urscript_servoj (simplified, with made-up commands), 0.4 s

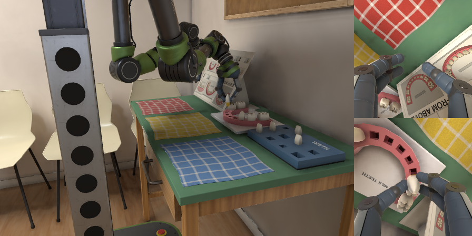R joints -48 20 84 -42 -106 -94, 464 106 874, 0 0 -100, -65 76 0, 11, tips 0 -15 145, 12 13 147, -12 14 146. L joints 17 -9 129 -15 -82 -160, 415 355 922, 0 0 -100, 76 65 0, 28, tips 0 23 145, 12 -22 146, -12 -22 147. Torso joints 642. Base. Camera -52 -913 1147, 26 92 -30, 96 -28 -4
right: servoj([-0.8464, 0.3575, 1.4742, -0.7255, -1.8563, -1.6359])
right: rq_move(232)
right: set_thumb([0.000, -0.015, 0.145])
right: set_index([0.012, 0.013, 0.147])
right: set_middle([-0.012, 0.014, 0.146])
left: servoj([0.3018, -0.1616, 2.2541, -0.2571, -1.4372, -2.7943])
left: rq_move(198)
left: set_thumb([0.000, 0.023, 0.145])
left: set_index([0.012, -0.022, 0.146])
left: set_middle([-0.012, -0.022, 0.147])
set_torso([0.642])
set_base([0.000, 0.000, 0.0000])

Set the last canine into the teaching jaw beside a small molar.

right: servoj([-0.8462, 0.3622, 1.4489, -0.7228, -1.8642, -1.5964])
right: rq_move(255)
right: set_thumb([0.000, 0.000, 0.138])
right: set_index([0.012, 0.000, 0.142])
right: set_middle([-0.012, 0.003, 0.142])
left: rq_move(197)
set_base([0.000, 0.000, -0.0001])
